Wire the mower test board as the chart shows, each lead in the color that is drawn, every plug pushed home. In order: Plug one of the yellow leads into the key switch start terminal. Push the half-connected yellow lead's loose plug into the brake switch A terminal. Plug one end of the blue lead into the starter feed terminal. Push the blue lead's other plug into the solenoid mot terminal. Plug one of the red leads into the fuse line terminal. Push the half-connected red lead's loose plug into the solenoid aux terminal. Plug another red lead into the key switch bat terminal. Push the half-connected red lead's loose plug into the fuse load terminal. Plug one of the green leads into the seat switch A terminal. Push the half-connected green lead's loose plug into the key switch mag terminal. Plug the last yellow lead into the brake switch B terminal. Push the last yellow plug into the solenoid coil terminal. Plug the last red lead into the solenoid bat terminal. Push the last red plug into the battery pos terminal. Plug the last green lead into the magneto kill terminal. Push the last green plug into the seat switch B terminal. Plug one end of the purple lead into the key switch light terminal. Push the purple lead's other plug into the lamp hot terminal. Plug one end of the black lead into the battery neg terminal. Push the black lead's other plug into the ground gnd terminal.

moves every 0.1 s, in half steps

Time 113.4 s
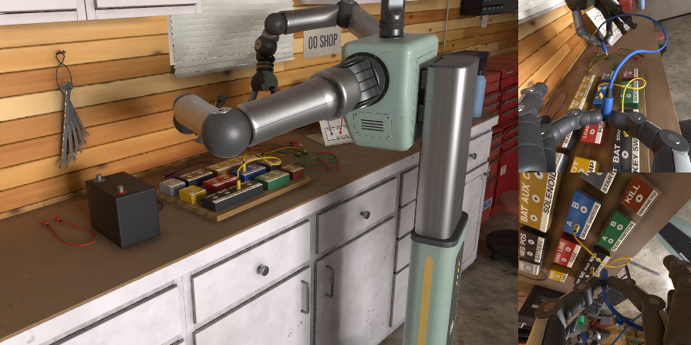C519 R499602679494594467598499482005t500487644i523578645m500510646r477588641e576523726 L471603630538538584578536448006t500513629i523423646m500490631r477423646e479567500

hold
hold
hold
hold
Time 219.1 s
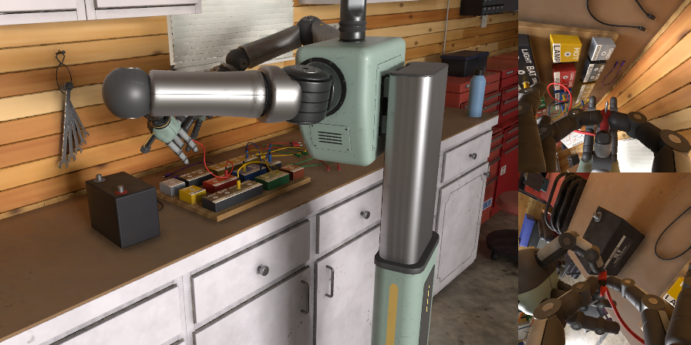C519 R432603625443562447500565576006t500485645i523600631m500509646r477601630e540535696 L428607623501564577419456538005t500513628i523422645m500491630r477422645e434546493

Rt500525487i500493506m500467479r500494505
Ri500493505r500494505
Ri500494505m500467479r500494505
Rt500523488i500493505r500493505
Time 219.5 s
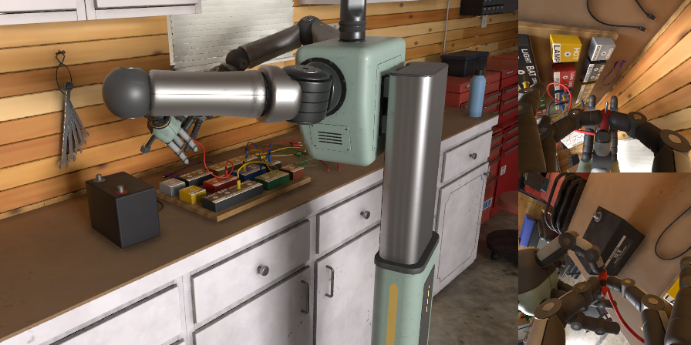C519 R432603625443562447500565576005t500486644i523592637m500509646r477594635e540535696 L428607624501564577419456537005t500513628i523422645m500491630r477422645e434546493

Ri500493504r500493504
Ri500496503r500493504
Ri500497502r500493504 Lt500494496m500510495
Ri500496502 Lt500498499m500504499
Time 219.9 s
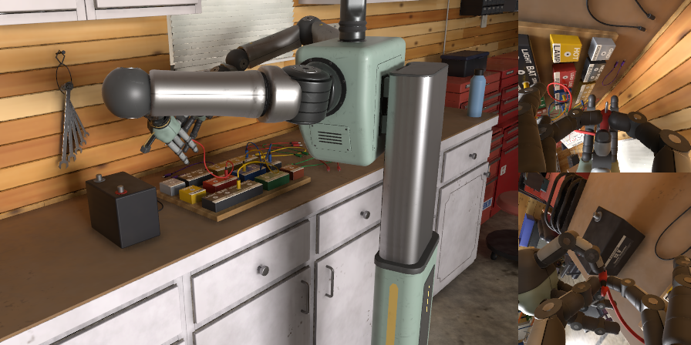C519 R432603625443562447500565576005t500486644i523588641m500509646r477587640e540535696 L428607624501564577419456538005t500513628i523422645m500491631r477422645e434546493

Ri500499500r500495503 Lt500501500m500501500
Ri500499500r500495503 Lm500499500
Ri500498501r500495503 Lm500499499
Ri500496502r500495503 Lt500501500m500499499
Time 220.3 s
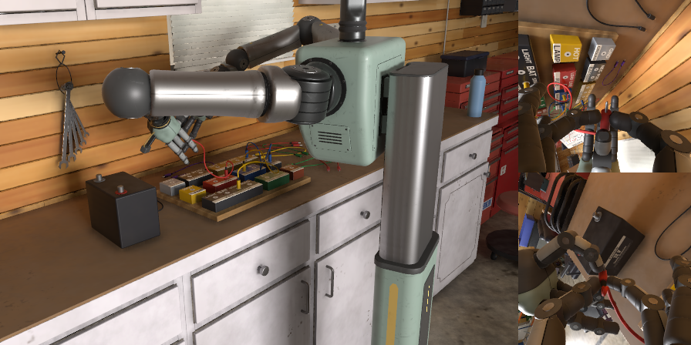C519 R432603625443562447500565576005t500486644i523584642m500509646r477581644e540535696 L428607623501564577419456538008t500515628i523422645m500489631r477422645e434546493

Lt500503500m500497499
Lt500507501i500492496m500492499r500492496
Ri500497501 Lt500508501i500486493m500493500r500485491
Lt500504500i500486492m500496500r500481488
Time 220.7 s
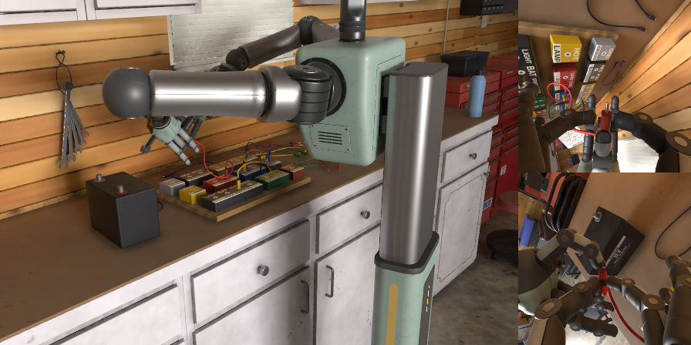C519 R432603625443562447500565576005t500487644i523580644m500509646r477578645e540535696 L428607623501564577419456538021t500521629i523412640m500482630r477413640e434546493

Lt500501500i500487491r500485490
Ri500498501 Lt500499500i500488491r500489492
Lr500494495
Li500494495r500496497
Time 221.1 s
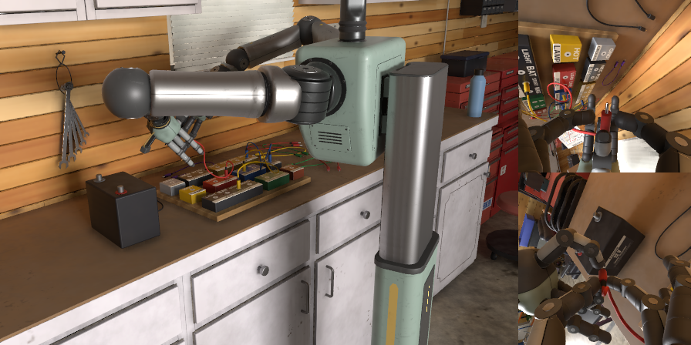C519 R432603625443562447500565576005t500487644i523578645m500509646r477578645e540535696 L428607623501564577419456538021t500521628i523400631m500482630r477400631e434546493

hold
L504496498r500499499
R503498501500502500500 L503494497
R509500511500504494500 L503492492
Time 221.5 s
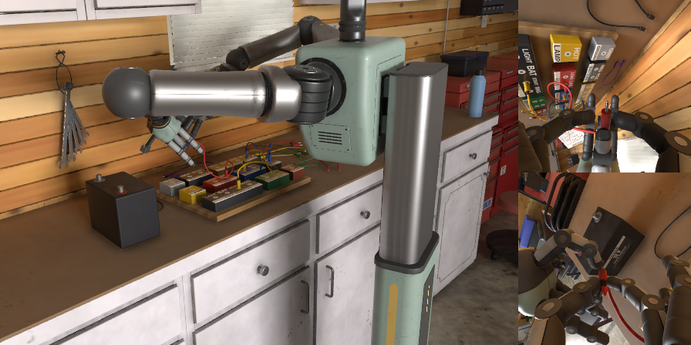C519 R432603626443562447500565576005t500487644i523578645m500509646r477578645e540535696 L428607623501564577419456537021t500520628i523398629m500482630r477398630e435546493

R516504528498508486500 L504490488r500499499
R526508554500516474500 L503488486
R538514577502524462500 L502484484
R546518596503532454500 L501480482
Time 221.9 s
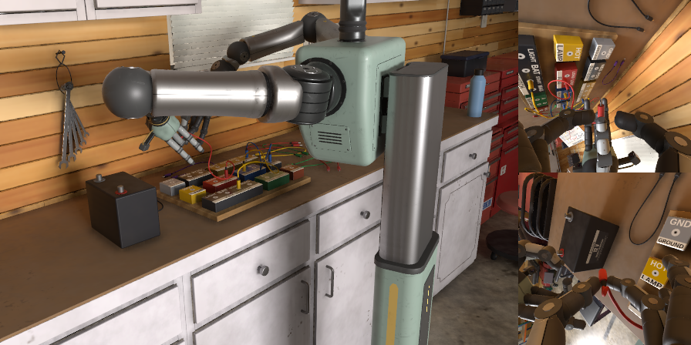C519 R439606640451575455526562574005t500487644i523577645m500509646r477578645e544532697 L428604620501564577419456537021t500520628i523398629m500482630r477398629e436545489

R551520609503538449500e508466493 L503478481
R553522614505542448500e499464487 L502476480
R552522617510544451500 L501474476
R552522617513548452500 L497472471
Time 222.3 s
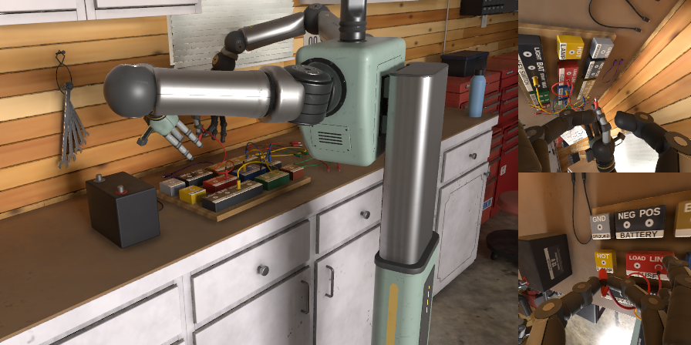C519 R450612665471591472568540561005t500487644i523577645m500509646r477578645e546525695 L428599615501564577419456537021t500520628i523398629m500482630r477398629e438543485

R554524616515550453500 L492472469
R553526614519550456500 L490476470
R551526615522548459500e452506478 L488480470
R546532602522544465500 L491486478
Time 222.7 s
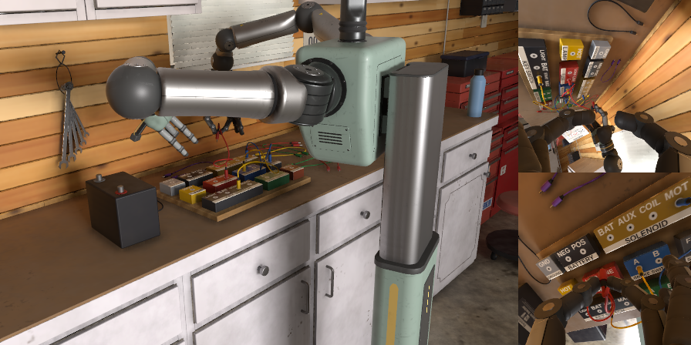C519 R461617691494599491594508534005t500487644i523577645m500509646r477578645e540524692 L425594608501564577419456537021t500520628i523398629m500482630r477398629e441542479

R540542583519536473500 L494490485
R527552556515524483500
R518560534511516489500
R511558517
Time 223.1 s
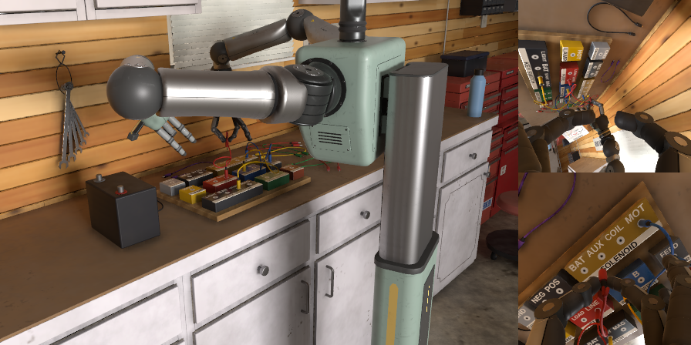C519 R466628702505600500598495518005t500487644i523577645m500509646r477578645e533529690 L424593607501564577419456538021t500520628i523398629m500482630r477398629e441542477

R504552505
R502538499502500499500
R501524497
R504510498
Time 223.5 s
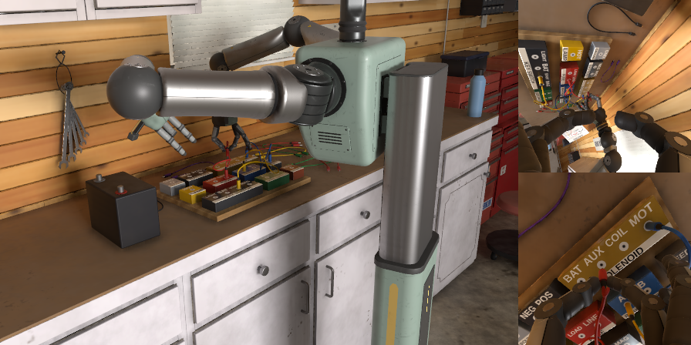C519 R466637702506600501598494517005t500487644i523577645m500509646r477578645e531534690 L424593607501564577419456538021t500520628i523398629m500482630r477398629e441542477

hold
hold
R502498499
L502498499
R501500497
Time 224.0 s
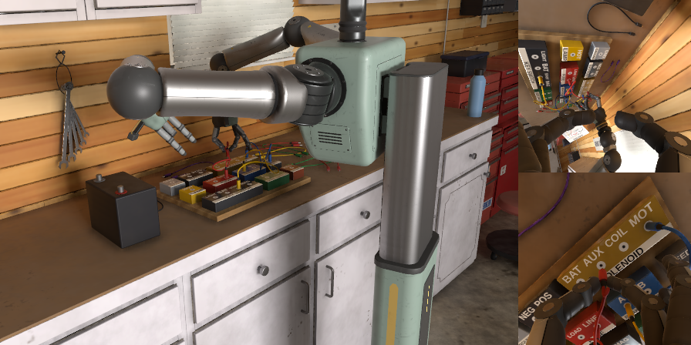C519 R466637702506600501598494517005t500487644i523577645m500509646r477578645e531535690 L424593607501564577419456538021t500520628i523398629m500482630r477398629e441542477

R501504497
R501506497
R501508497
R501510497503500501500e494518500
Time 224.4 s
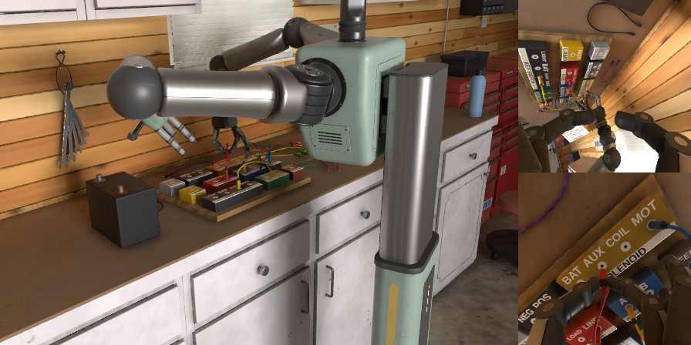C519 R466639702506600501598494517005t500487644i523577645m500509646r477578645e530536690 L424593607501564577419456538021t500520628i523398629m500482630r477398629e441542477

R502510499e494524502
R504510498
R502510499
R504510498
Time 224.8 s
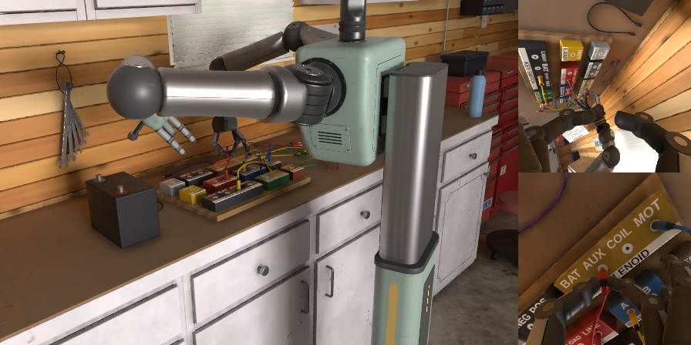C519 R466642702506600502598494517005t500487644i523577645m500509646r477578645e530539691 L424593607501564577419456538021t500520628i523398629m500482630r477398629e441542477

R502510499
R502512499
R502514499t500522489m500466478
R503514501
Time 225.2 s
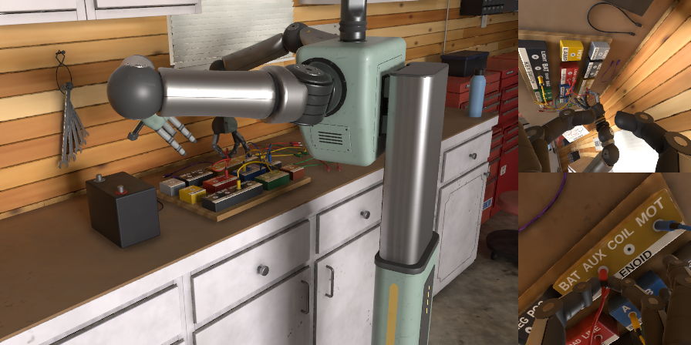C519 R466643702506600502598494517004t500487644i523577645m500509646r477578645e530540691 L424593607501564577419456538021t500520628i523398629m500482630r477398629e441542477

R504516500
R504518498
hold
R504512500
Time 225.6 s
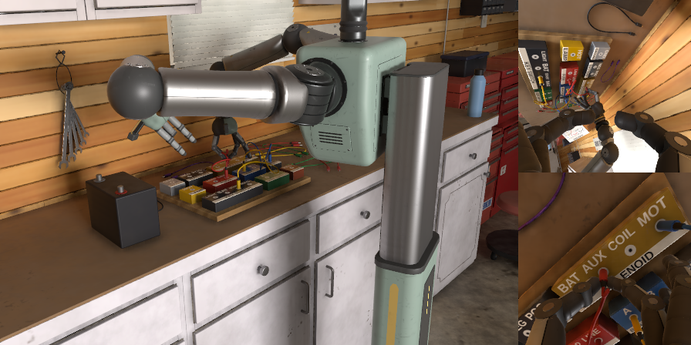C519 R466645702505600502598494517004t500487644i523577645m500509645r477578645e529541691 L424593607501564577419456538021t500520628i523398629m500482630r477398629e441542477

hold
hold
R504506498t500517492m500473485
R504502498t500506498m500490496
R504500498t500499500m500499500
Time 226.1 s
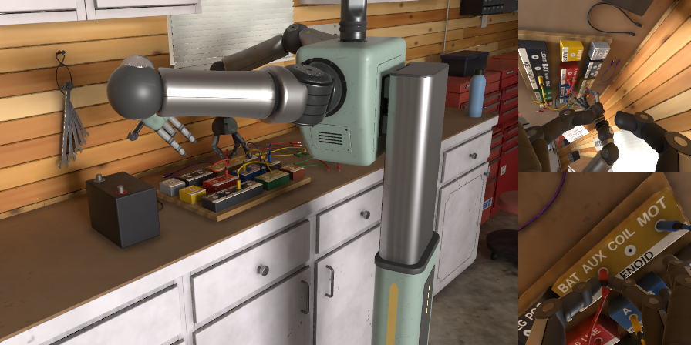C519 R466644702506600502598494517006t500486644i523577645m500510646r477578645e529541691 L424593607501564577419456538021t500520628i523398629m500482630r477398629e441542477

R504496500m500500499
R503494503t500499500m500500499
R502492506t500499500
R502484510t500497500m500502500
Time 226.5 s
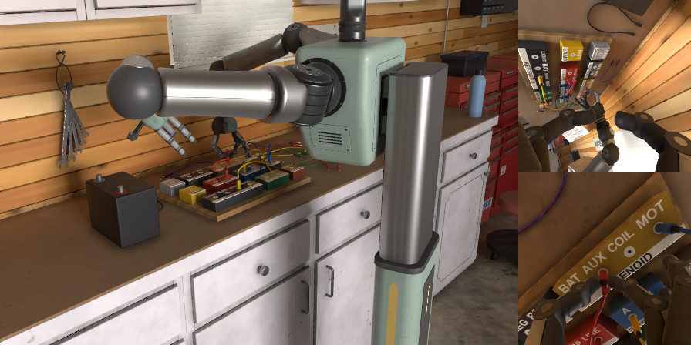C519 R466643703506600502598494517010t500484644i523577645m500512646r477578645e530540691 L424593607501564577419456538021t500520628i523398629m500482630r477398629e441542477

R500476517t500493500i500508496m500508500r500508496
R499464524i500514492m500508501r500514492
R497452529t500496501i500514492r500514492
R498438531i500513491r500513491
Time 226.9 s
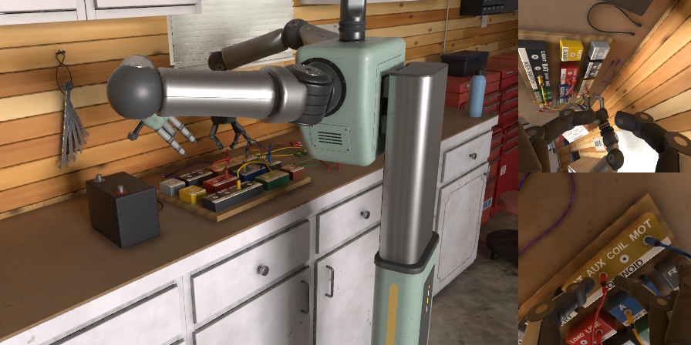C519 R465635709506600502598494517023t500478645i523590639m500519646r477591638e530537690 L424593607501564577419456538021t500520628i523398629m500482630r477398629e441542477

R498428527i500514490r500512491
R498422522r500510493
R500428515i500507495
R501448508
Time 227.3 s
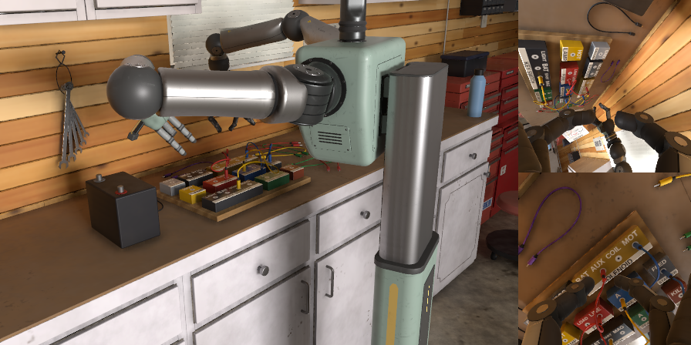C519 R464619713505600502598494517023t500478645i523602629m500519646r477602630e529530688 L424593607501564577419456538021t500520628i523398629m500482630r477398629e441542477

R502464504
R503482501r500501499
R504494498r500502498
Ri500501499
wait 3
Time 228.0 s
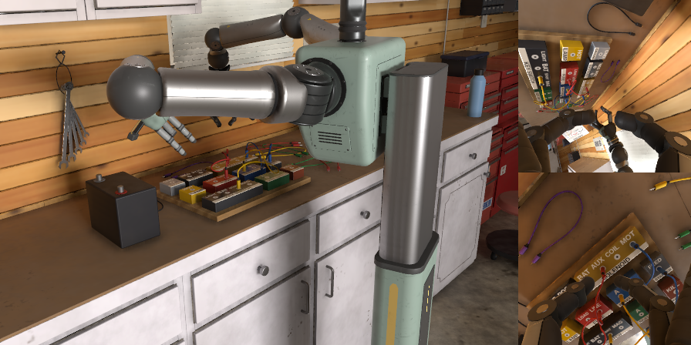C519 R464616714506600502598494517023t500478645i523601630m500519646r477601631e529527687 L424593607501564577419456538021t500520628i523398629m500482630r477398629e441542477

hold
R504500498i500502498
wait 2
R504498498
hold
Rt500498501m500503501
Rt500485504m500516504
Rt500469505m500535504
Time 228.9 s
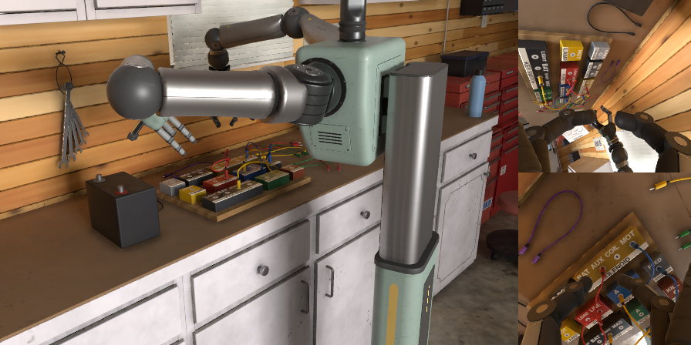C519 R464616713506600502598494517038t500472648i523601631m500528649r477601631e529527687 L424593607501564577419456538021t500520628i523398629m500482630r477398629e441542477

Rt500455501m500545500
Rt500460497m500540496
hold
Rt500484495
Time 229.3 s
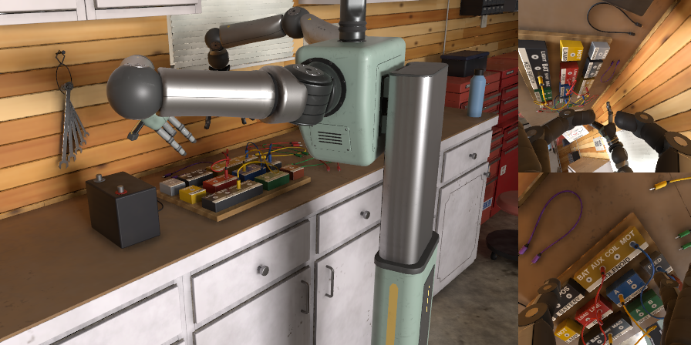C519 R464616714506600502598494517124t500431647i523601631m500572647r477601631e529527687 L424593607501564577419456538021t500520628i523398629m500482630r477398629e441542477

Rt500491497
Rt500494498
Rt500498499 Lt500501503m500498503
Lt500512511m500486511
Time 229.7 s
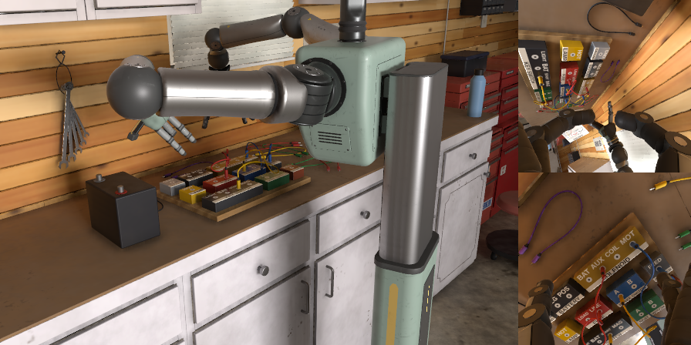C519 R464616714506600502598494517126t500424645i523601631m500574647r477601631e529527687 L424593607501564577419456538021t500520629i523398629m500482631r477398629e441542477

Lt500533518m500466517
Lt500546515m500457514
Lt500541508m500462506
Lt500529499m500476499
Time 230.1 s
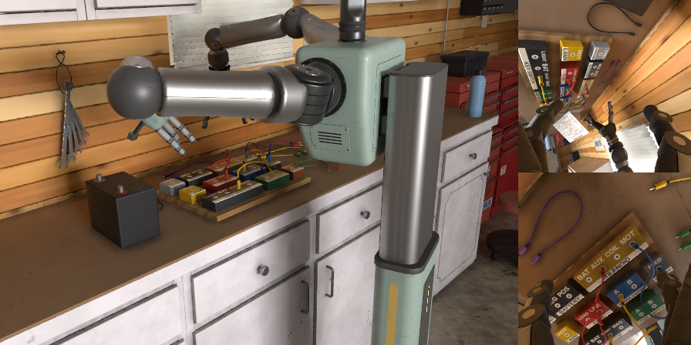C519 R464616714506600502598494517126t500425645i523601631m500574647r477601631e529527687 L424593607501564577419456538113t500565648i523398629m500435649r477398629e441542477

Lt500515497m500487498
hold
hold
B499498499
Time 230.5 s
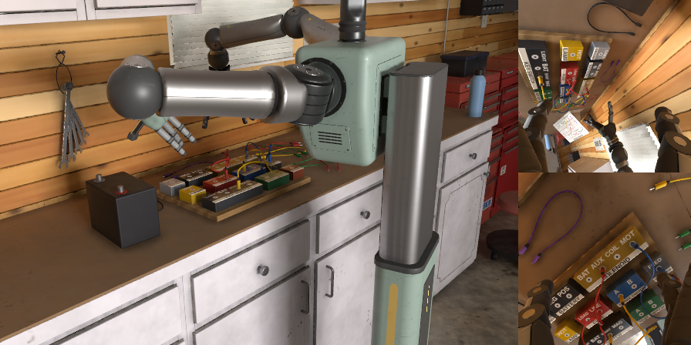C519 R464616714506600502598494517126t500425645i523601631m500574647r477601631e529527687 L424593607501564577419456538126t500575645i523398629m500426647r477398629e441542477

B496490495
B491480489
B487470483
B482460478
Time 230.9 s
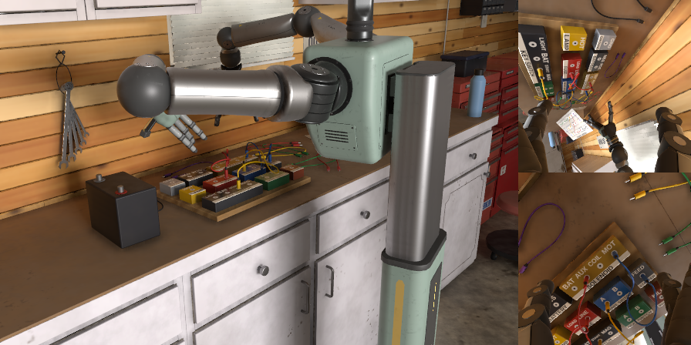C519 R478616723506600503599493513126t500425645i523601631m500574647r477601631e540527693 L434594618504563577420456541126t500576645i523398629m500426647r477398629e446542486

B478452474
B476447471
B474442468
B474442468
